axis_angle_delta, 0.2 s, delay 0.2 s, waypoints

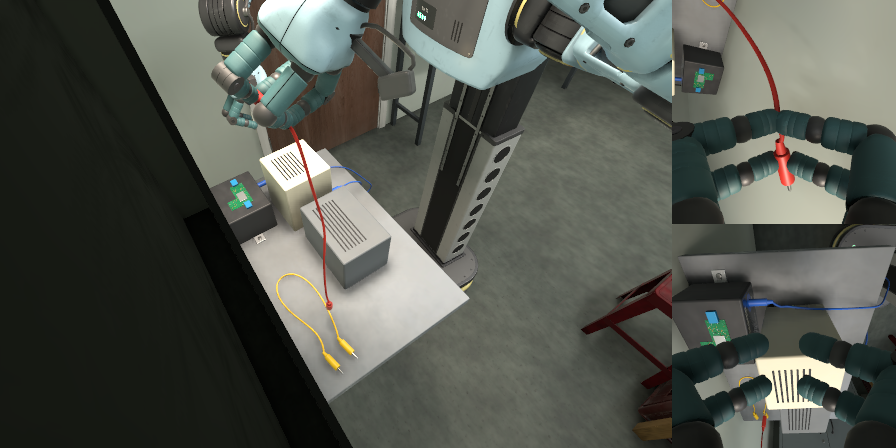R 496 -106 194, -1 14 -99, -100 -5 0, 19, tips 19 -17 109, 19 18 109, -19 17 109, -19 -17 109. L 565 251 461, 55 -22 -80, 76 54 37, 0, tips 19 1 107, 19 -9 109, -19 -11 109, -19 10 108. Base. Camera 627 531 662, -25 -54 -81, -88 48 -4

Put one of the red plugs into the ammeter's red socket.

right position: 0.0 -0.1 -0.1; gripper: 2.0; thumb: 0.0 0.0 0.0; index: 0.0 0.1 0.0; middle: 0.0 0.0 0.0; ring: 0.0 0.0 0.0
left position: -3.2 3.8 -1.4; rotation: -0.01 0.51 -0.86 0.6; thumb: 0.0 -1.1 -1.1; index: 0.0 1.3 -0.9; middle: 0.0 2.0 -1.7; ring: 0.0 -1.9 -1.7
base: 0.0 0.0 0.0
